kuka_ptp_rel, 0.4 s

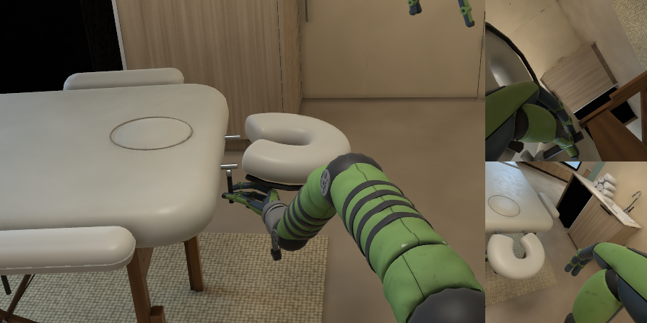R joints 11 5 7 94 -20 44 -1, 613 -381 1021, 0 0 -100, 100 0 0, 118, tips 15 -28 141, 23 110 144, 6 110 144. L joints -27 97 -30 54 15 -48 -90, 924 -30 597, 93 36 -1, -36 93 6, 8, tips 14 -28 147, 22 -51 143, 5 -52 143. Torso joints 274. Camera -295 747 1483, 73 -49 -48, -59 -80 -8

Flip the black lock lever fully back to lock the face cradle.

R: PTP_REL {A1 0.02, A2 0.05, A3 -0.01, A4 -0.03, A5 0.02, A6 -0.01, A7 -0.03}
L: PTP_REL {A1 2.03, A2 2.94, A3 1.07, A4 -5.57, A5 0.02, A6 -2.75, A7 2.54}
L: GRIP(0.0)
